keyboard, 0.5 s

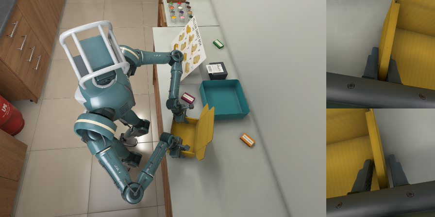R 181 1118 332, 51 85 -11, -18 -2 -98, 30. L 219 1117 546, 53 84 -9, -18 1 -98, 10. Base. Camera 1142, 5 87 49, 100 -6 0

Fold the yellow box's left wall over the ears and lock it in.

R> r8 L> a1 f1 x1
